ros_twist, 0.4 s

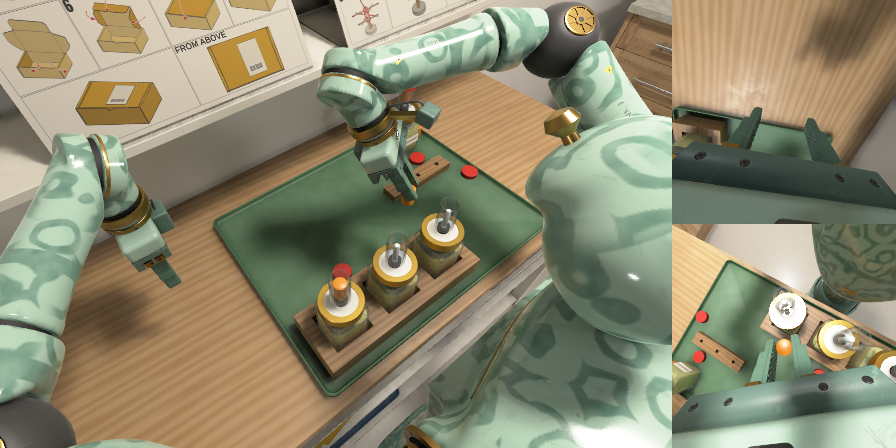R 406 -72 222, -37 -32 -87, -67 74 1, 21. L 552 319 180, 0 1 -100, 100 -1 0, 60. Base. Camera 135 260 662, 51 -34 -79, -59 -80 -4

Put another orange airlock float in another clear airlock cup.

right_twist: {linear: {x: -0.079, y: 0.111, z: 0.082}, angular: {x: -0.02, y: 0.01, z: -0.72}}
right_gripper: {position: 0.019}
left_twist: {linear: {x: 0.000, y: 0.000, z: 0.000}, angular: {x: 0.00, y: 0.00, z: 0.00}}
left_gripper: {position: 0.060}
cmd_vel: {linear: {x: 0.000, y: 0.000}, angular: {z: 0.000}}
